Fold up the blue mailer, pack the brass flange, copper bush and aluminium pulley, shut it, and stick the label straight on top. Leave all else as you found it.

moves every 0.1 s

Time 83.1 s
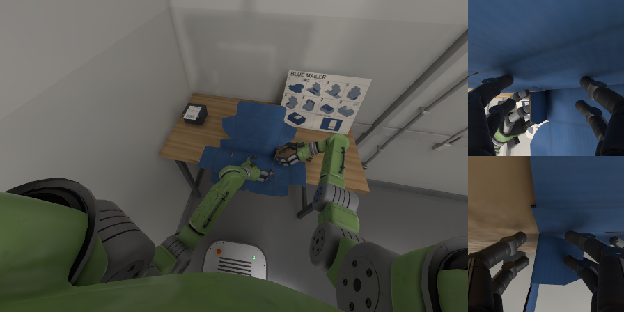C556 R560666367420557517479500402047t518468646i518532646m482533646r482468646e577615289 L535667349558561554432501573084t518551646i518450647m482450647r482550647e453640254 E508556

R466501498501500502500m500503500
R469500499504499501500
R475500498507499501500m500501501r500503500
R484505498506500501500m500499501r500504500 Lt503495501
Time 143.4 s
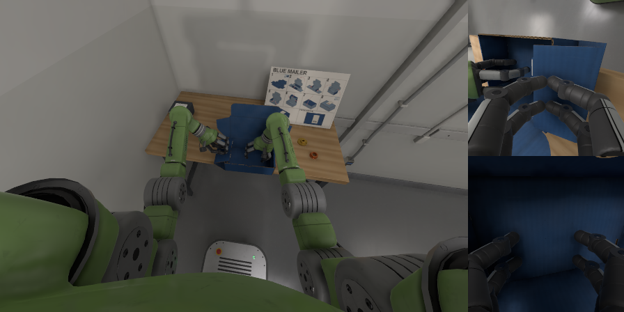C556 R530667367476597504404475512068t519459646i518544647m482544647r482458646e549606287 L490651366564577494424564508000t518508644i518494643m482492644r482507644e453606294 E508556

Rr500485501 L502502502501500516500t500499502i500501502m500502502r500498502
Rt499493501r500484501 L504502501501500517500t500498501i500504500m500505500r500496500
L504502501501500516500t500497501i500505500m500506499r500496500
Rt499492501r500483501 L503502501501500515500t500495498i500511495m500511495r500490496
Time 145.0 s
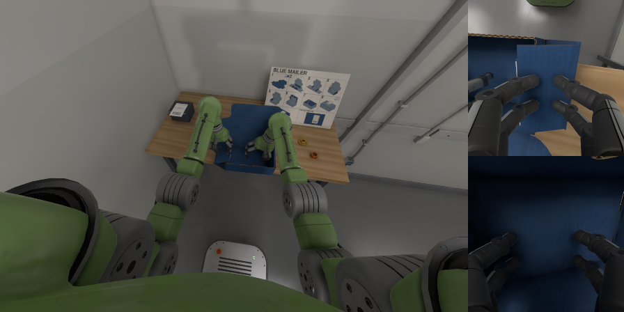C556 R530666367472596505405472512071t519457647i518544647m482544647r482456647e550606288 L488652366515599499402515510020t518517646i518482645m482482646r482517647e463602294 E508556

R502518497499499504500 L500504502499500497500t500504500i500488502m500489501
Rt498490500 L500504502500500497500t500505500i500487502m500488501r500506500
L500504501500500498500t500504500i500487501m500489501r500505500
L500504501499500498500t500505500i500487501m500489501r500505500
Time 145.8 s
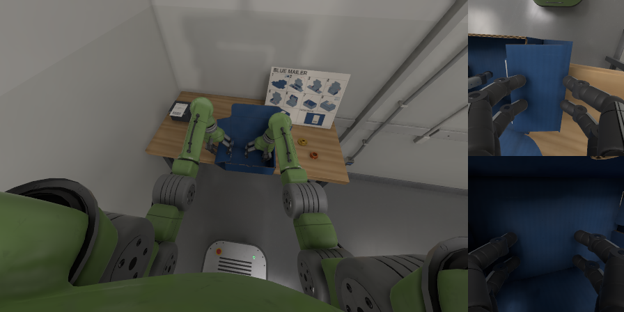C556 R530666367472596505405472512072t518456646i518544647m482544647r482456646e550606288 L486652366523597497403523510048t518529646i518466646m482466646r482529647e460603294 E508556

L500505502500500497500t500505500i500489501m500491500r500505500
L500505502499500496500t500504500m500493500r500504500
Rt499491501 L500506502499500495500t500505500i500489501m500494500r500506500
L499506502499500494500m500501501
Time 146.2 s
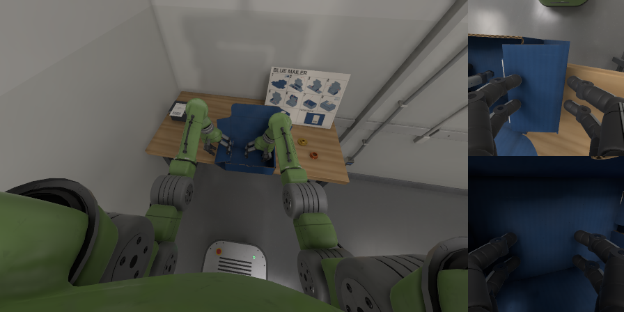C556 R530666367472596505405472512072t518456646i518544647m482544647r482456646e550606288 L484653367529596497405529510059t518535646i518460646m482457646r482534647e458604294 E508556

L499507501499500493500t500505500i500490500r500506499
L500508501499499491500t500504500r500504500
L500509501499499489500t500504500i500493500m500502500r500504500
Rt500492501 L500509502499500487500i500503500
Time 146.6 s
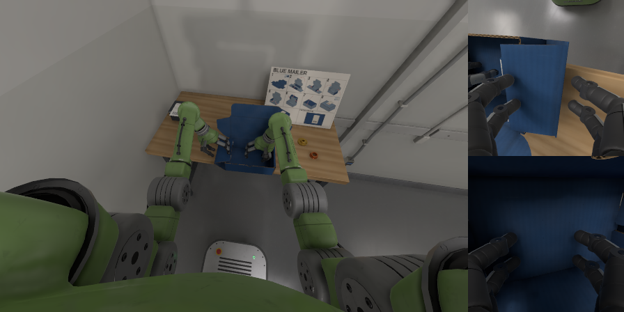C556 R530666367472596504405472512072t518456646i518544647m482544647r482456646e550606288 L484655367541591496410542509073t518540646i518451646m482457647r482540647e455605293 E508556

L501509502498500485500t500501500m500503500r500501500
Rr500483500 L502509501498500485500i500505500
L503508501498500485500t500499500i500505500m500504500r500499500
L504507501499500487500i500505500
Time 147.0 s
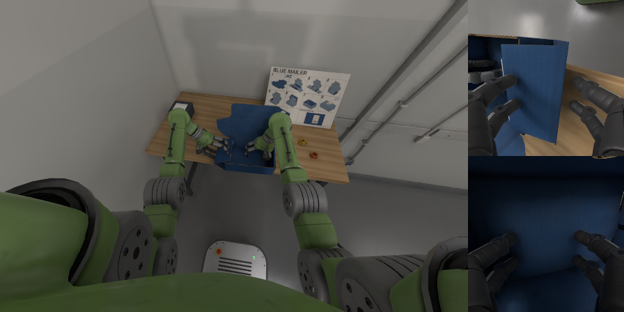C556 R530666367472596504405472512071t518456646i518544647m482544647r482456646e550606288 L484658366560580494421560508069t518541646i518455646m482457646r482541647e451607294 E508556

Rt500492501 L504505501499500490500i500505500
L503503501499500495500t500496500i500505500m500506500r500494500
Rr500483500 Lt500492499i500511499m500511499r500488498
Lt500501500i500502500m500502500r500501500
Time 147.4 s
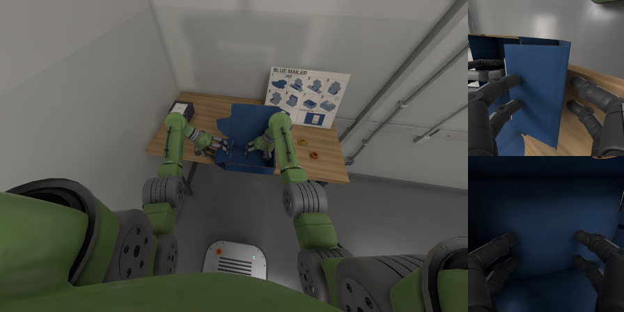C556 R530666367472596504405472512071t518456646i518544647m482544647r482456646e550606288 L485658366567574493427568508061t518536646i518459646m482460646r482535646e450608295 E508556

Lt500503500i500501500r500504500
Rt500492501
hold
Rt500493501 L503502501500500500500t500497500i500504500m500504500r500497500
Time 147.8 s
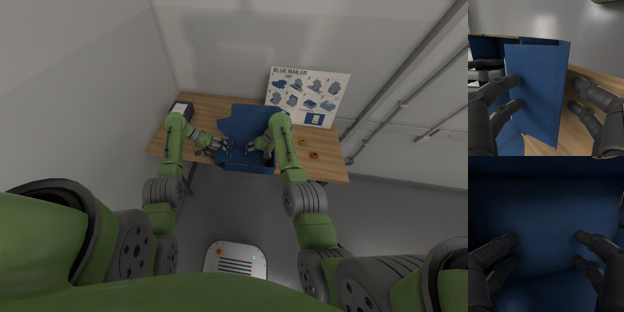C556 R530666367472596505405472512071t518456647i518544647m482544647r482456647e550606288 L485658366567574493427568508064t518539646i518459646m482460646r482538646e450608295 E508556

L503501502500500499500t500495500i500507500m500507500r500493500
L504500502500500498500t500487498i500519497m500519497r500481497
L507497502t500478495i500533492m500533492r500468491
L511494501499500502500t500502501i500501501m500500501r500503501
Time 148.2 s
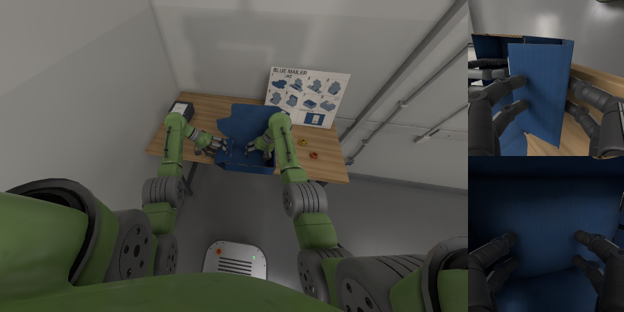C556 R530666367472596504405472512071t518456647i518544647m482544647r482456647e550606288 L486657367569572493428569508043t518530645i518471645m482472645r482529646e450608295 E508556

L518492500500500505500m500493502r500507501
L522491500501500507500t500508502i500488503m500487503r500510501
Rt500494501 L522494499501500508500t500503500i500492501m500493501r500505500
L520497500500500507500m500499500r500501500e510501498
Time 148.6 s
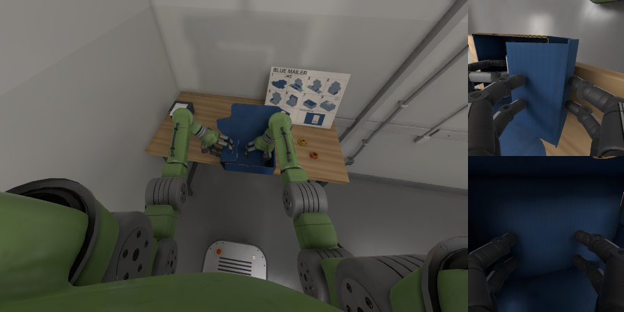C556 R530666367472596505405472512071t518457647i518544647m482544647r482456647e550606288 L493654366563578494423563508055t518536647i518465647m482464647r482536647e454607294 E508556

Rr500483500 L513499501500500504500r500499500
Lt500498500i500502500m500504499r500497500
Lt500494499i500509498m500509498r500492499
Lt500493499i500511498m500509498r500491498
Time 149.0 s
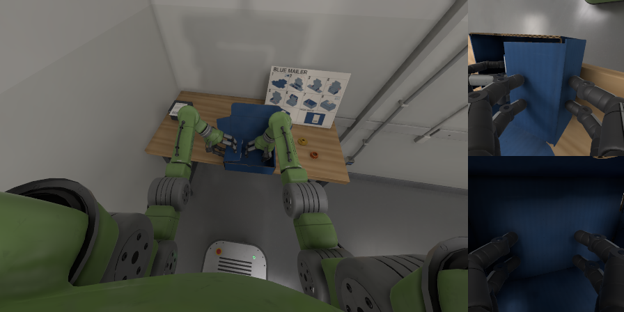C556 R530665367472596505405472512071t518457647i518544647m482544647r482456647e550605288 L495653366560580494420560508053t518535647i518466647m482467646r482534647e455606293 E508556

Lt500493499i500509498m500507499r500491498
Rt500493500 Lt500493499i500507499m500505500r500492499
Lt500495500i500503500m500504500r500495500
L502500501t500496500i500501501m500502501r500497501
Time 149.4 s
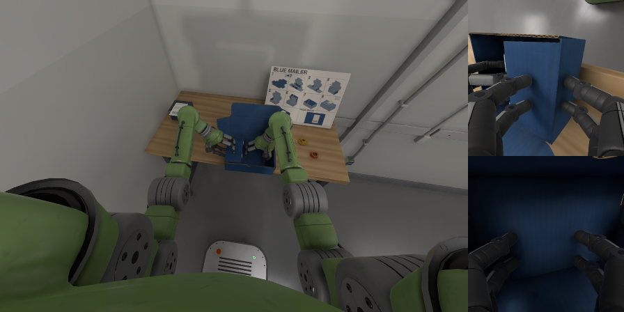C556 R530665367472596505405472512071t518457647i518544647m482544647r482456647e550606288 L495653366560580494421560508040t518530646i518474645m482474645r482528646e455606293 E508556

Lt500498500i500499501m500500501r500498500
L503501501500500503500t500499500m500499500r500499500
Rr500484500 L503504502501500508500i500500499
L503507502501500514500i500501499m500500499
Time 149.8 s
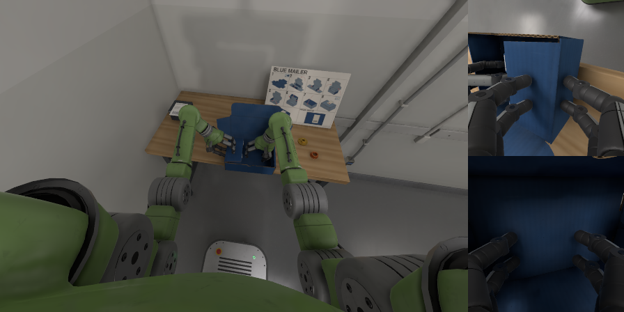C556 R530666367472596505405472512071t518456646i518544647m482544647r482455647e550606287 L495653366556583494418556509039t518529646i518474646m482474646r482528646e456606293 E508556

L504508501501501517500
Rt500494501 L505508501501501518500t500497500i500502501m500498501r500497500
L504509501502500519500t500495500r500496500
L504509501502500518500t500499500i500500501m500501501r500498500
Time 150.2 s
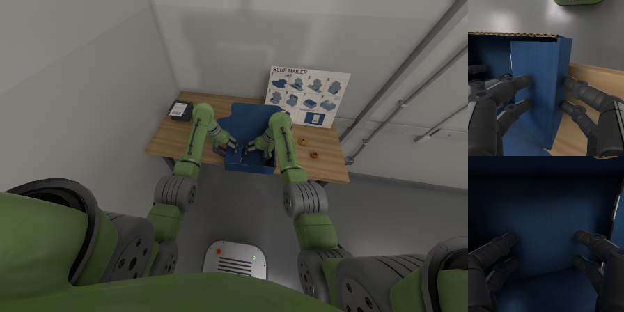C556 R530666367472596505405472512071t518457646i518544647m482544647r482456647e550606287 L495656366533594496406534510035t518526646i518475646m482473646r482526646e461605294 E508556

L503510501501500517500t500496499i500507499m500508499r500493499
L502511501501500516500m500508498r500494498
L501511501501500515500
L500510501501500512500i500503499r500497499
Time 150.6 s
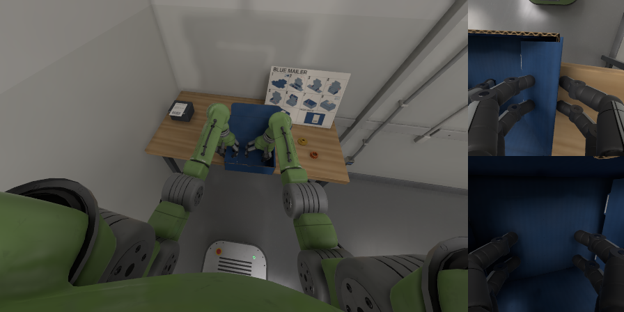C556 R530666367472596505405472512071t518457646i518544647m482544647r482456647e550606288 L495659366511599499401512511028t518523646i518479645m482478645r482521645e466605294 E508556

L499509501
L497507501500500501500i500501500
L496505501
L496504501499500497500
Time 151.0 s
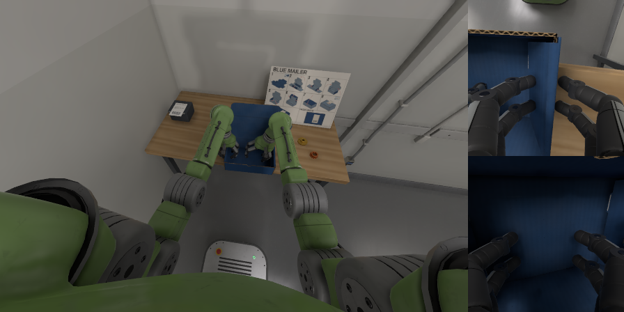C556 R530666367472596505405472512070t518457646i518544647m482544647r482456647e550606288 L494661366507600500401507511027t518522645i518480645m482479644r482520645e466606294 E508556

Rt500493501 L496503502499500493500t500496500i500505500m500505500r500495500
L496503502499500490500t500495499i500507499m500507499r500494499
Rr500483499 L495502501498500489500t500494499i500509498m500509498r500493499
Rt500492500 L495501501498500489500t500494498i500511497m500511497r500492498
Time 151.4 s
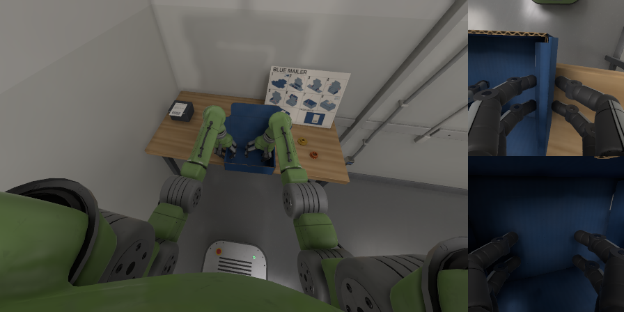C556 R530665367472596505405472512070t518458647i518544647m482544647r482456647e550606288 L493661366519598498402519511020t518518645i518481645m482481645r482515644e463607294 E508556

L495501502499500489500t500494499i500512497m500512497r500492498
L495501502499500490500t500495499i500513496m500514496r500492498
L496500501499500493500t500496499i500514495m500515495r500491497
Rt500491501 L497500501499500496500t500496498i500517493m500517493r500491496
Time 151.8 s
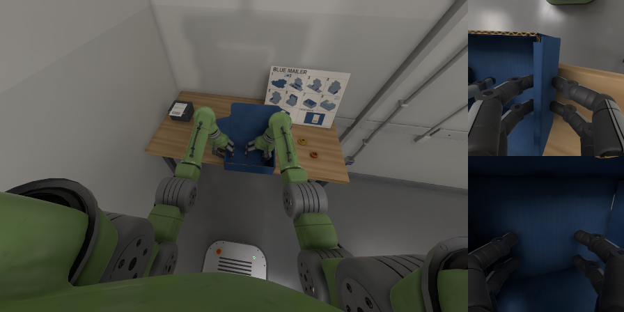C556 R530666367472596505405472512070t519458646i518544647m482544647r482456646e549606288 L492661366532595496406532510016t518513644i518482646m482481646r482512644e460607293 E508556

L497499502499500495500t500495498i500518493m500519493r500490496
Rr500482500 L497498502499500493500i500519492m500520492r500489495
L496496501499500491500t500494497i500520491m500521491r500488495
L496495501500500491500t500493497i500521490m500522490r500487494
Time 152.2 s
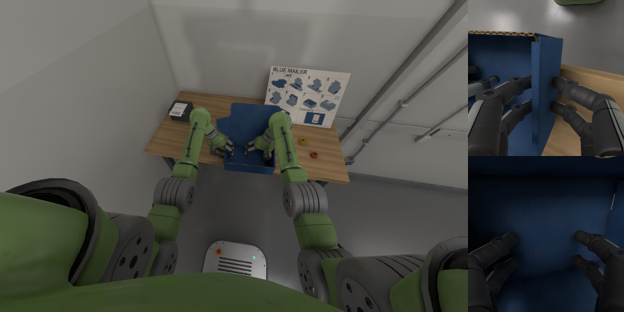C556 R529666367472596505405472512070t519458646i518544647m482544647r482456646e549605287 L492661366540592495409540510015t518513644i518482646m482482646r482512644e458608293 E508556

Lt500492496i500522489m500523489r500485493
Lt500491496i500524488m500524488r500484492
Rt499490501 L498495502500500499500i500525488m500525488r500482492
Lt500490496i500526487m500527487r500481491
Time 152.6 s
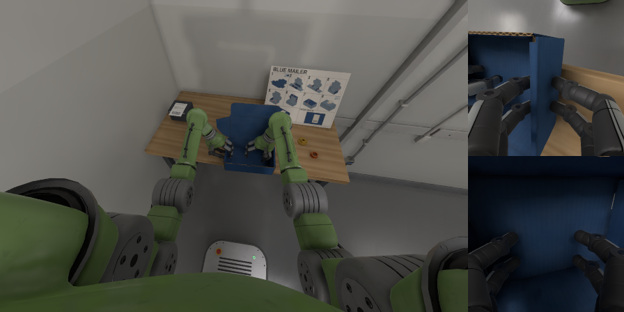C556 R529666367472596505405472512070t519458646i518544647m482544647r482456646e549605287 L492661366543590495410544509014t518513644i518483646m482482646r482512644e457608293 E508556

Rr500482501 Lt500489495i500527486m500528485r500480490
L497496502t500488495i500528486m500529485r500479490
Lt500487494i500529485m500530484r500478489
Rt499490501 Li500530484m500531483r500477488
L497496502500500496500t500486493i500531482m500532482r500476487
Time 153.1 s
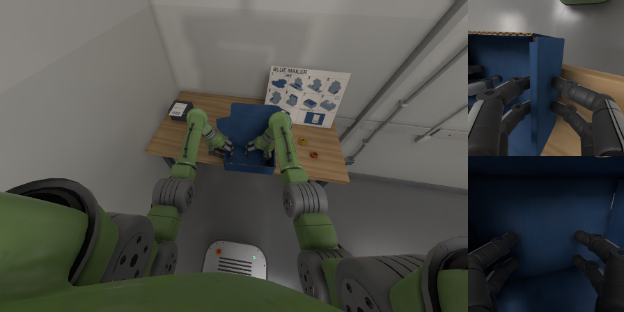C556 R529665367472596505405472512070t519457646i518544647m482544647r482456647e549606287 L492661366543590495410544510014t518513644i518483646m482482646r482512644e457608293 E508556

L497497502499500490500i500532482m500533481r500475487
L496499502499500484500t500485493i500533481m500534480r500473486
Rt498490501 L496500503498500480500t500485492i500535479m500536479r500472485
L497500503498500481500t500485493i500537478m500538477
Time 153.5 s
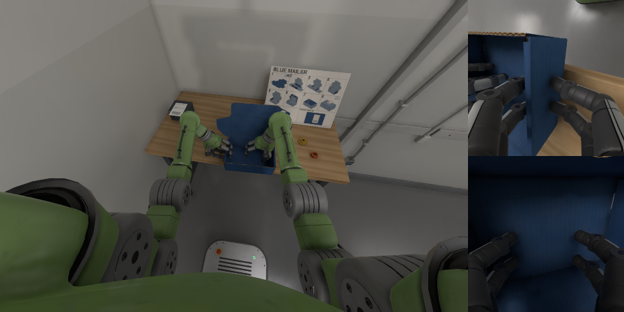C556 R530665367472596505405472512071t519457647i518544647m482544647r482455647e550606287 L492661366558581493419558508014t518511643i518481647m482480647r482512642e454609294 E508556

Rt499495501i500496500m500497500r500495501 L499499503499500488500i500540475m500540474
Rt500505500i500486499m500487499r500512499 Li500542473m500542472
Rt500513498i500476496m500476496r500524496 L500497502500500496500t500486493i500543471r500472486
Rt500515497i500479496m500478496r500524496
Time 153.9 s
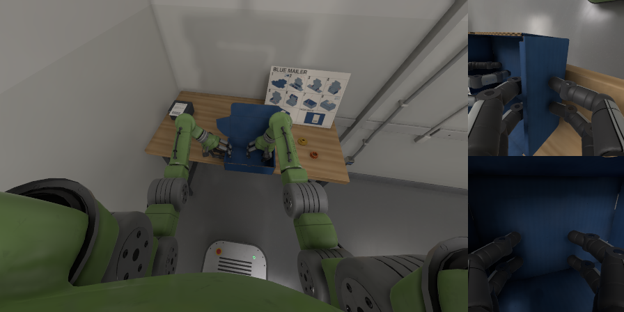C556 R530666367473596505405472512058t519461646i518536646m482537646r482460646e550606288 L491662366563577493423564508014t518510642i518480648m482480648r482512641e453609294 E508556

Rt500498501i500508501m500507501r500496501 Lm500543471
Rt500489503i500519503m500518503r500483503
Rt500480504i500520502m500520502r500480502 L501498501t500485493i500537475m500539474r500471486
Rt500479503r500480501 Li500533478m500535477
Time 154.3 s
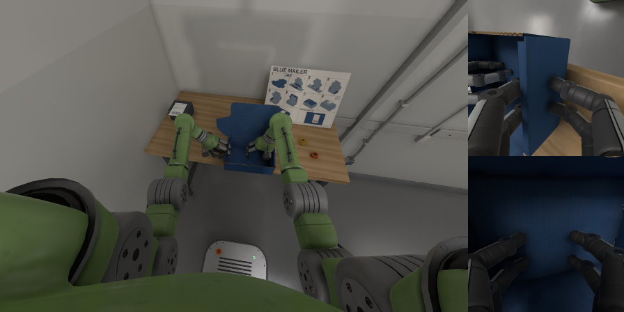C556 R530667366471596504405471512056t519468645i518540647m482540647r482469645e550606287 L491661366564576493424564508007t518510642i518487645m482486645r482512642e453609294 E508556

Rt500478503i500504500r500480501
Rt499478502r500480501
Rt499477502r500480501
Rt499476501r500480500 Li500534477m500536475r500472487
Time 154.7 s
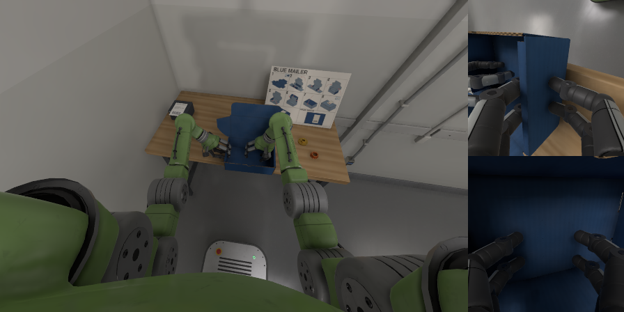C556 R529666367471595504405470512064t519464646i518544646m482544646r482463646e550606287 L492661366564576493424565508007t518510642i518487645m482486645r482511642e453610294 E508556

Rt499475500r500480500
Rt499474500r500480500
Rt499473499r500480500
Rt499472499r500479500
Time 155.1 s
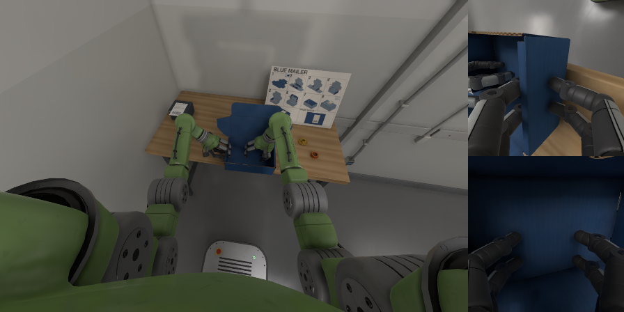C556 R529666367470595505405470512066t519461646i518544646m482544646r482459646e550606287 L492661366564576493424565508007t518510642i518487645m482486645r482511642e453610294 E508556

Rt499472499r500479500 L501500501500500503500
Rt499472499r500479500 L502501500501500511500
L502503500501500515500
Rt499473498r500479499 L503505500501501517500
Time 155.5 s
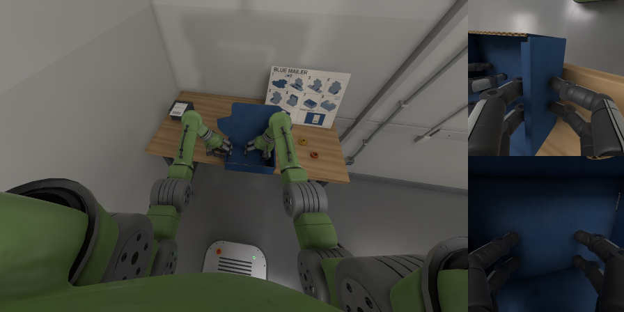C556 R529665367470595505405470512069t518459647i518544646m482544646r482457647e550606288 L492662367550587495414550509005t518510642i518488644m482487644r482510642e456609294 E508556

L503507500501501518500
L502509500501500518500
Rr500480499 L502511500501500518500i500531480m500533478r500473485
Rt500476498 L502513500500500519500
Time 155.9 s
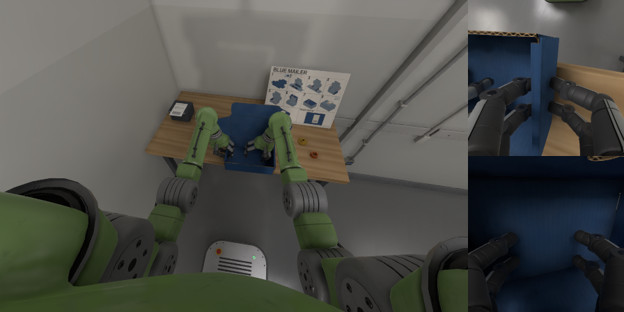C556 R529665368471595505405470512072t518456646i518544646m482544646r482455646e550606288 L493662367528596498405529511004t518510643i518490642m482489642r482509643e461607294 E508556

Rt500478498 L502515500500500519500t500483490i500529483m500530483r500472482
Rr500482499 L501517500500500519500
Rt500481499 L500517500500500513500
Rr500483499
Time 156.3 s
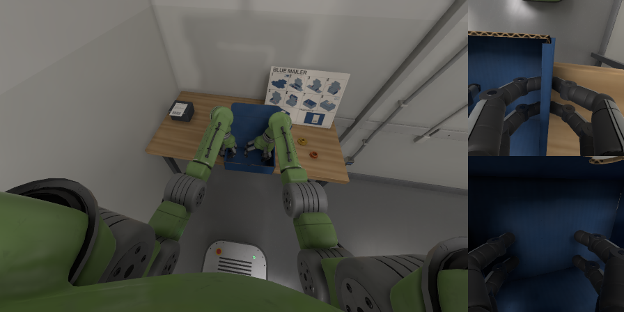C556 R529665368471596505405471511074t518453646i518544646m482544646r482454647e550606289 L493662368505600501401505511003t518511642i518492640m482491641r482510642e466606295 E508556

Rt500483499 L499517500498499502500i500527486m500527486r500472483
Rt501485499r500484499
Rt501486500r500485500
Rt501487500
hold
R502511498t501488500r500485499
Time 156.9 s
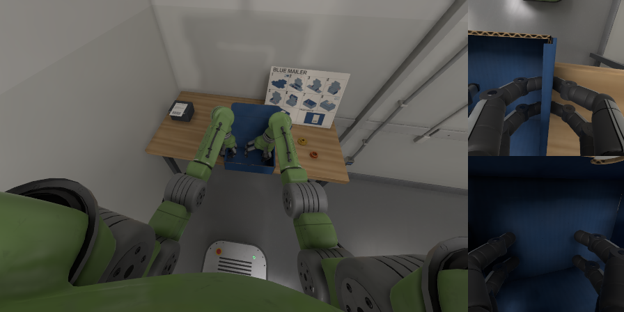C556 R529665368471596505405471511073t518454646i518544646m482544646r482455647e550606289 L493662368504600501401504511003t518511642i518492640m482491641r482510642e467606295 E508556

R501501499498500502500
R501488499498500498500t501491500r500487499 L499514500
R501474499498500494500t500499501r500493500 L499511501
R505461494499501494500t499510500r500508500 L499508501
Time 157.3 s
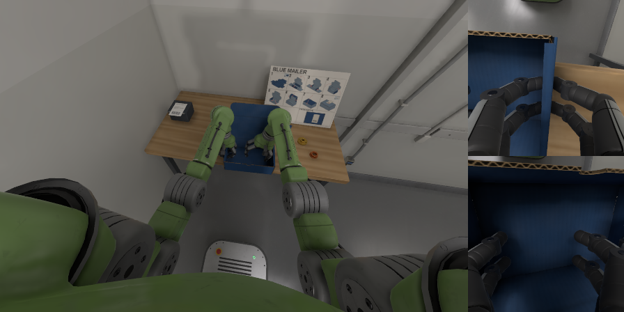C556 R529660366476597503404475512084t519444646i518544646m482544646r482441646e548602287 L492662367504600501401504510003t518511643i518492640m482491641r482510642e466606294 E508556

R512455486t499511500r500513500 L499505501
R523458481502505500500t500509500r500512500
R534464480505509501500t500504500r500507500 L499505499
R546474478506511502500 L496505503
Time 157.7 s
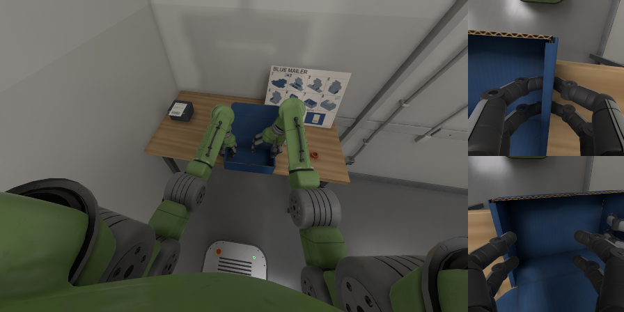C556 R538643358478597509404477518072t519455647i518544646m482544646r482454646e551597277 L493662367504600500401504511003t518512643i518492641m482491641r482510643e466605293 E508556

R553481478505512502500 L493505510499501500500
R539490485503508501500 L487505519
R517497494 L482505528500502500500
L478505533500502500500
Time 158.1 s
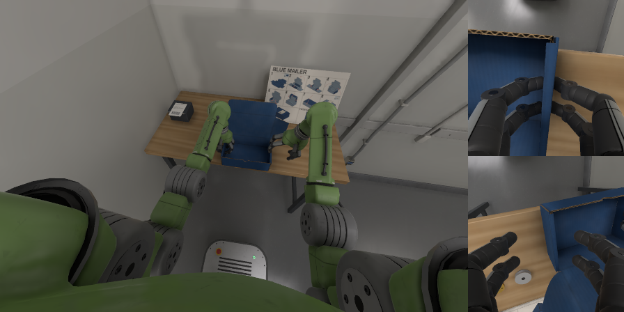C556 R553637353477596517407473527072t518456647i518544646m482544646r482455646e555598269 L488662375504600500401504512003t518512643i518492641m482491641r482510643e465603301 E508556

L477505535500502500500
L478505533
R499499498500501500500 L480504529500501501500
L484504522500502501500
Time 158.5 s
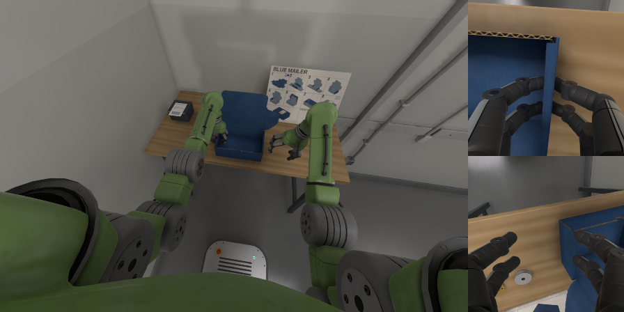C556 R553638352478596517407474527072t518456647i518544646m482544646r482455646e555598268 L481662389504600499401504515002t518512643i518493641m482492641r482510643e464598313 E508556

R500500499500500500500 L488505515
L493505508
Lt500483491i500522487m500523487r500475485
L497505499t500493497i500510496m500511496r500489495
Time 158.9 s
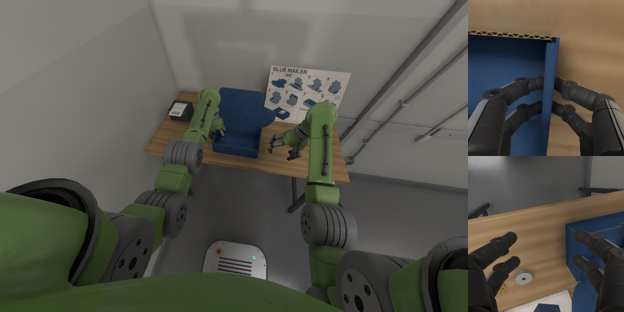C556 R553638352478596517407474527072t518456647i518544646m482544646r482455646e555598268 L478662394503600500401503516003t518512643i518493641m482491641r482510643e463596318 E508556

Lt500501500i500500501m500501500r500499500
Lt500501500i500499500m500499500r500501500
Lt500501500i500499500m500499500
Lt500502500i500499500m500499500r500501500
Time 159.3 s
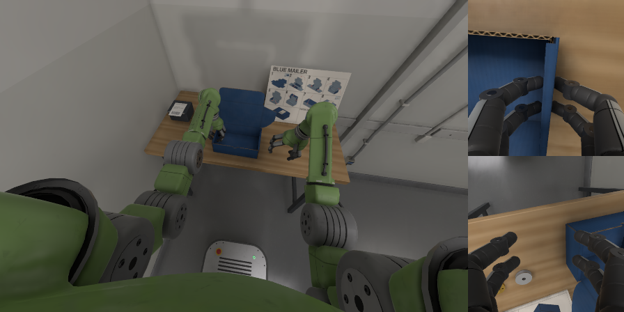C556 R553638352478596517407474528072t518456647i518544646m482544646r482455646e555598268 L478662394503600500401503516008t518514643i518490642m482489642r482512643e463596318 E508556

Lt500505500i500496500m500496500r500505500
Lt500508502i500488503m500490503r500510502
Li500487504m500488504r500510503
Lt500505502r500508502
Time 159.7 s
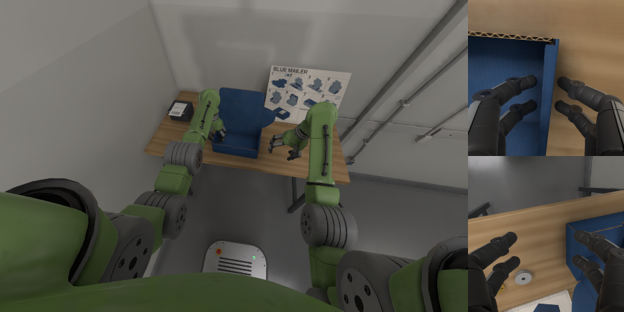C556 R553637352478596517407474528072t518456647i518544646m482544646r482455646e555598267 L477663393503600499401503516027t518522645i518479645m482479645r482522646e463596317 E508556

Li500495502
Lt500502501r500502501
Lt500502501
Li500499500
hold
Li500499500
Lm500499501
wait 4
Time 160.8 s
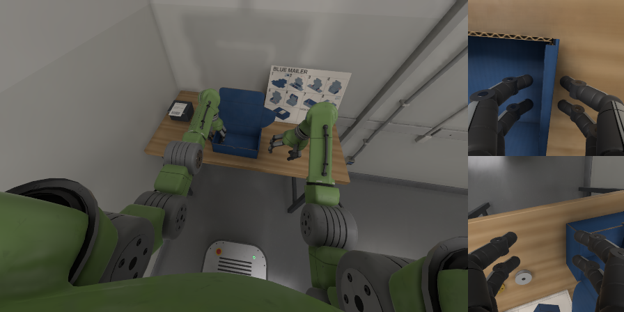C556 R553638352478596517407474528072t518456647i518544646m482544646r482455646e555598267 L477663393503600499401503516034t518525647i518475647m482475647r482525647e463596317 E508556

L500499497
L499498496
L499498496
hold
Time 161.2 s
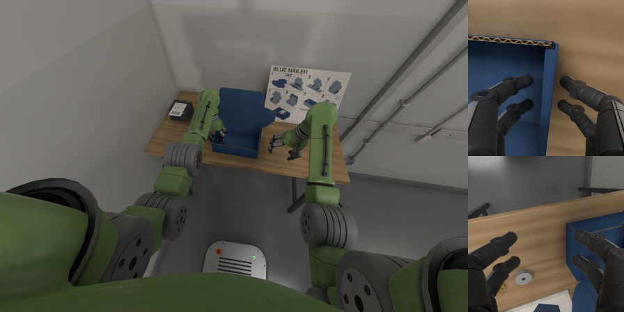C556 R553638352478596517407474528072t518456647i518544646m482544646r482455646e555598267 L477663392503600500401503516034t518525647i518475647m482475647r482525647e463597316 E508556

hold
hold
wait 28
R516501505498505499500t500498500i500502500m500502500r500499500e505504511 L500481499
R532502511497510497500t500502500i500497500m500497500r500503500e510506520 L499463498t500502500i500497500m500498500r500503500
